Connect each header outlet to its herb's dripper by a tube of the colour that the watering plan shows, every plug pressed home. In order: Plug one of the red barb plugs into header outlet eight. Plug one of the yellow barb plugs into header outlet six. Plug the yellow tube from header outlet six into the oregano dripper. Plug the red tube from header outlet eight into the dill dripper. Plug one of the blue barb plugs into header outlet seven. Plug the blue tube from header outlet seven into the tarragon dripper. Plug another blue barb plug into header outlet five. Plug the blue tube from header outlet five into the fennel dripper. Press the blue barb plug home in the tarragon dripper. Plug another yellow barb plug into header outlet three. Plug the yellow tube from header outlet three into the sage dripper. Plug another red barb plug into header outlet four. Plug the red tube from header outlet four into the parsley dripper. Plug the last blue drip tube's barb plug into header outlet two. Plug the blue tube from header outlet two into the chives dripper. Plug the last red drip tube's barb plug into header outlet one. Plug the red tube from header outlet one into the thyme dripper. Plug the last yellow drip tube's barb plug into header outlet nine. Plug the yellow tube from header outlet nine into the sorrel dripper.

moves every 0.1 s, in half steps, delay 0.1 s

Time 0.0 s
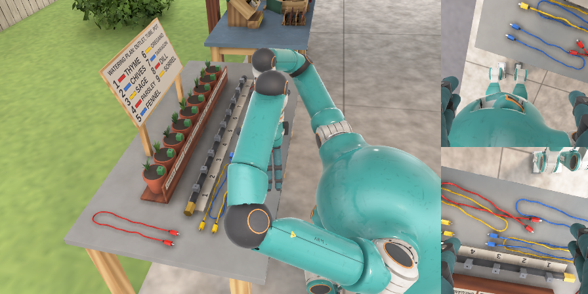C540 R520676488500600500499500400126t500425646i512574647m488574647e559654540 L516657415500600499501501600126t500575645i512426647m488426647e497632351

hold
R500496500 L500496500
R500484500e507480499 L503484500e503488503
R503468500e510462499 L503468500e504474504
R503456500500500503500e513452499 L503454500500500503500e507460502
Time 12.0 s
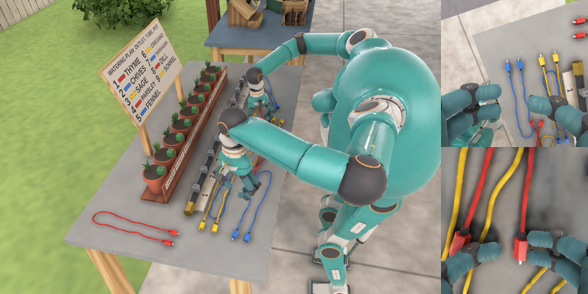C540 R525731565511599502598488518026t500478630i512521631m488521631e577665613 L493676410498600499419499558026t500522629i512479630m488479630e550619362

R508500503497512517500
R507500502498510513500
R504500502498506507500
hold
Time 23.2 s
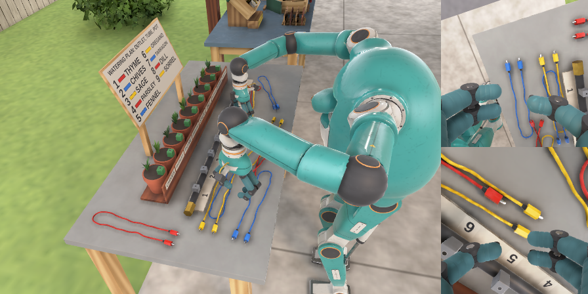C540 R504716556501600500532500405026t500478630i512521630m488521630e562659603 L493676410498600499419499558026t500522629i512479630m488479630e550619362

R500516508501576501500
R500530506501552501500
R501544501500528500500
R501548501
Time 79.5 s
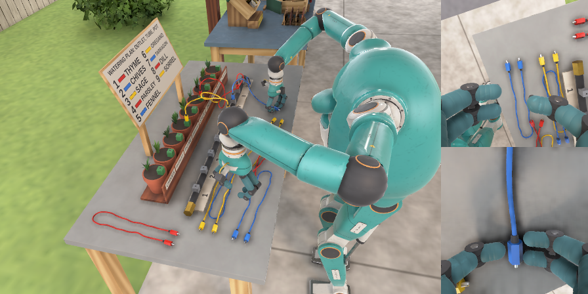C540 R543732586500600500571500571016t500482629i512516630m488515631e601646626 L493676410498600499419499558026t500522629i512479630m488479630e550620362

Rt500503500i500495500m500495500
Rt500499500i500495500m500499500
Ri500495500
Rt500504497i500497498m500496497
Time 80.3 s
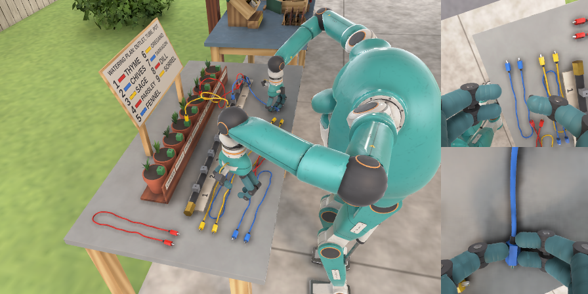C540 R543732586500600500571500571007t500486628i512509629m488510630e601645626 L493676410498600499419499558026t500522629i512479630m488479630e550620362

Rt500512493i500491495m500489495
Rt500513492i500490495m500488494
Rt500514492m500487494
Ri500489494
Rt500515491m500486493
R499490501500500503500t500516490i500488493
R498470504497500506500m500485492
R493444510488498514500t500517489i500487492
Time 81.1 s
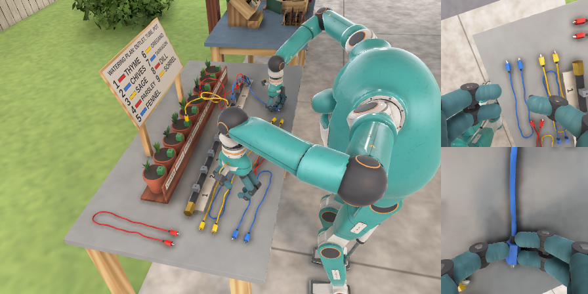C540 R543730586499600499571501571006t500486629i512509630m488510631e602643626 L493676410499600499419499558026t500522629i512479630m488479630e550620362

R488424517480496525500i500486492m500484491
R484412526472494538500t500518488m500483491
R478406535466492549500
R469412540469492554500t500519487i500485491m500483490
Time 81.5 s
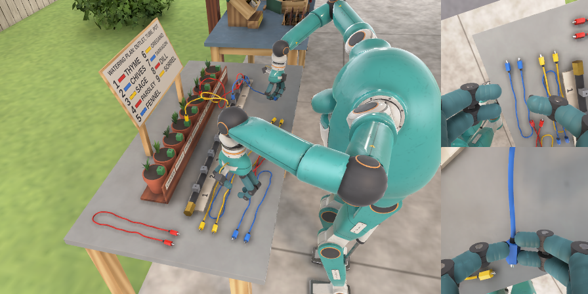C540 R540713590477596482565528571006t500486630i512508631m488510631e621628626 L493676410498600499419499558026t500522629i512479630m488479630e550620362

R465422542475494552500
R461434546480496549500
R453450553488498548500
R451466558493498545500
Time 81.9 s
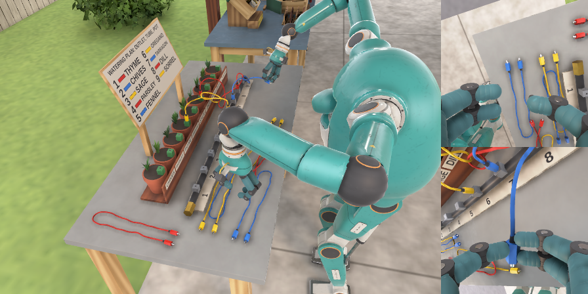C540 R531696599445576466545561565005t500486630i512508631m488510631e631619622 L493676410498600499419499558026t500522629i512479630m488479630e550620362

R443474565503500544500
R435478571513506543500
R426480576522510543500
R422482580534514542500
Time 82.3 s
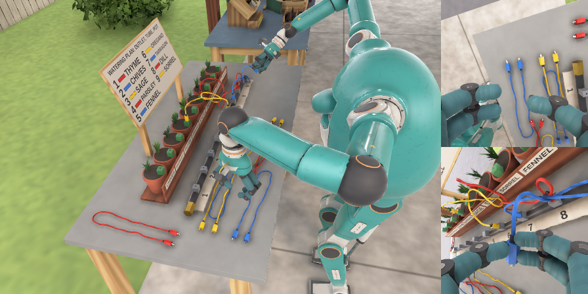C540 R517690615423556471525569568005t500486630i512508631m488510631e628624624 L493676410498600499419499558026t500522629i512479630m488479630e550620362

R420482579546518539500
R422482577554524534500
R425486575559530530500t500520486i500485490m500482490
R428486572562532527500e462594509
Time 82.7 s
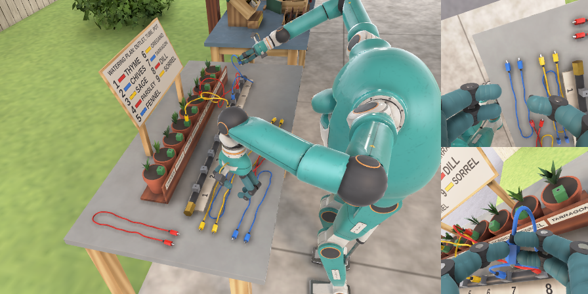C540 R500686633408539501521548585005t500486630i512508631m488510631e623638627 L493676410498600499419499558026t500522629i512479630m488479630e550620362

R431492566560534525500e449592502
R431500555557532525500
R438516542550528521500
R448532530541522517500
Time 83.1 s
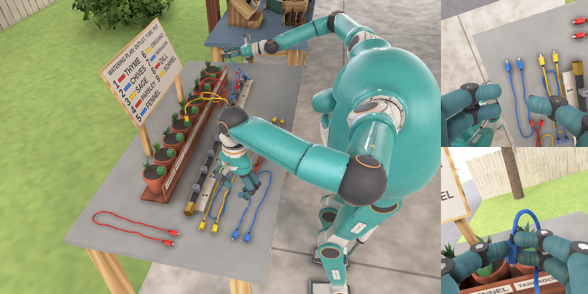C540 R486686648408515535537514592005t500486631i512508631m488510631e611660626 L493676410498600499419499558026t500522629i512479630m488479630e550620362

R460534519529516513500
R474528508518510508500
R486516502508506503500
hold
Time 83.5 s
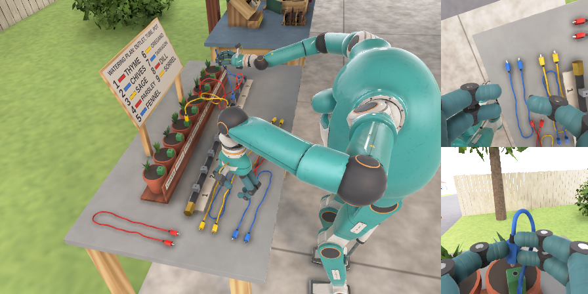C540 R479692652411500546546500589005t500486631i512508631m488510631e603672621 L493676410498600499419499558026t500522629i512479630m488479630e550620362

hold
hold
R500506500504500499500
R500508500507500496500
